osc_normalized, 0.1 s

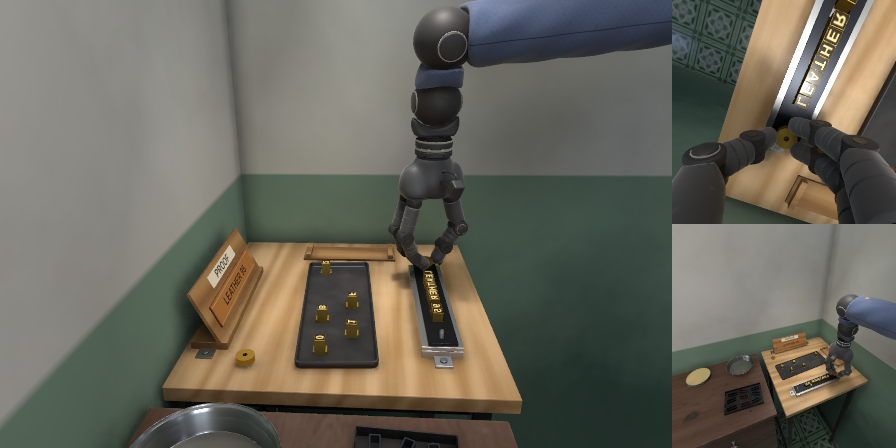R 858 -367 48, 0 0 -100, 62 78 0, 13, tips 0 -19 177, 15 14 178, -15 18 178. Base. Camera 530 341 406, 56 -75 -36, -80 -59 -1

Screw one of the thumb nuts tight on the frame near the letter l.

[-0.001, 0.001, -0.004, 0.000, 0.003, -0.262, 1.00, 0.000, 0.000, 0.000, 0.000, 0.000, 0.000, 0.000, 0.000, 0.000, 0.000, 0.000, 0.000]
